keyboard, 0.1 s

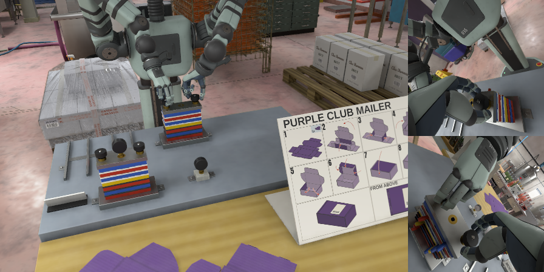R -156 479 1105, 0 100 1, 50 1 -86, 39, tips 12 13 104, 20 65 105, 5 64 105, -9 34 53. L -53 479 1135, 1 100 1, 85 0 -53, 38, tips 13 -14 105, 20 -65 105, 5 -65 105, -8 -34 53. Base. Camera 648, -2 49 87, 100 4 0

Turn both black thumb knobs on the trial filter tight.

R> q10 x1 L> f1 q12
